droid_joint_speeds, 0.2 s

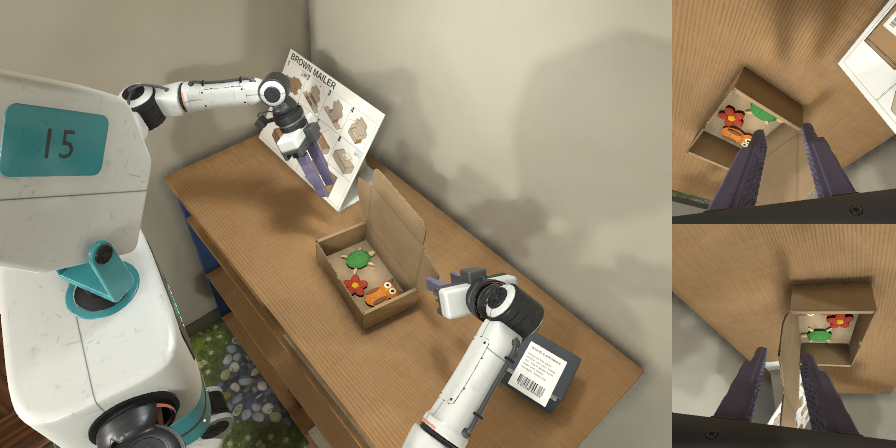R joints 78 35 -52 66 100 -83 -46, 620 -136 204, 18 68 -71, -96 26 0, 40. L joints 104 56 -94 88 111 -72 -13, 557 239 179, 23 -42 -88, 71 69 -14, 41. Torso joints 366. Base. Camera 180 -496 979, 32 58 -75, 87 -49 0

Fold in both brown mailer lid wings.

[0.00, 0.00, 0.00, -0.01, 0.00, 0.00, 0.00, 0.69, -0.25, 0.00, 0.25, -0.50, 0.38, -0.03, -1.17, 0.68, 0.000, 0.000, 0.000, 0.00]
